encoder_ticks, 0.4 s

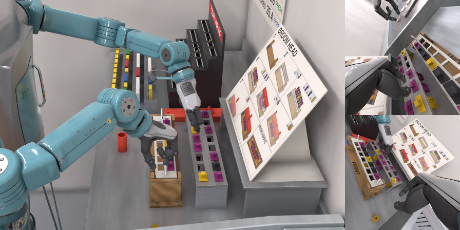R joints 71 66 -60 118 69 -66 24, 489 -263 203, 0 0 -100, 90 43 0, 9, tips 15 30 124, 16 64 125, 6 44 74. L joints 76 17 -72 71 76 -54 -35, 603 10 129, 26 2 -97, -22 97 -4, 9, tips 15 -30 124, 15 -65 126, 7 -43 74. Torso joints 322. Base. Camera 461 -1185 899, 5 85 -52, 100 -5 2
2853,2804,1367,3388,2835,1298,2325,9,15,30,124,16,64,125,6,44,74,2916,2245,1234,2851,2910,1437,1648,9,15,-30,124,15,-65,126,7,-43,74,322,0,0,2048

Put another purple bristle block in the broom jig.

2853,2804,1367,3387,2835,1298,2325,9,15,29,124,15,64,125,6,43,74,2905,2209,1252,2753,3005,1406,1399,9,15,-29,124,15,-65,126,7,-43,75,322,0,0,2048
